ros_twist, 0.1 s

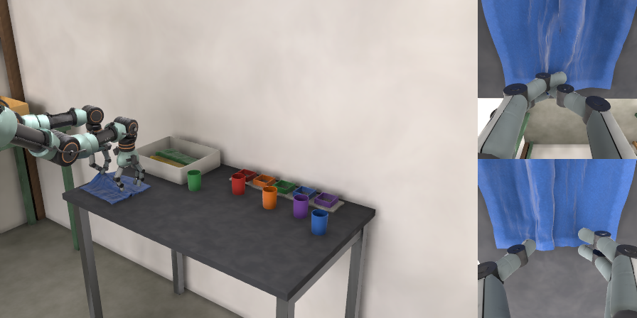R 639 -92 44, 1 4 -100, 100 -4 0, 53, tips 0 -36 144, 12 34 147, -12 35 147. L 646 86 52, 0 -6 -100, -100 4 0, 0, tips 0 -5 141, 12 3 143, -12 -16 144. Base. Camera -446 -1450 844, 73 56 -38, 61 -80 -1

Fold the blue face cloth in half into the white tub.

right_twist: {linear: {x: 0.002, y: 0.004, z: -0.024}, angular: {x: 0.00, y: 0.00, z: 0.00}}
right_gripper: {position: 0.054}
right_thumb: {thumb_x: 0.000, thumb_y: 0.000, thumb_z: 0.000}
right_index: {index_x: 0.000, index_y: 0.000, index_z: 0.000}
right_middle: {middle_x: 0.000, middle_y: 0.000, middle_z: 0.000}
left_twist: {linear: {x: 0.000, y: 0.000, z: 0.000}, angular: {x: 0.00, y: 0.00, z: 0.00}}
left_gripper: {position: 0.000}
left_thumb: {thumb_x: 0.000, thumb_y: 0.000, thumb_z: 0.000}
left_index: {index_x: 0.000, index_y: 0.000, index_z: 0.000}
left_middle: {middle_x: 0.000, middle_y: 0.000, middle_z: 0.000}
cmd_vel: {linear: {x: 0.000, y: 0.000}, angular: {z: 0.00}}
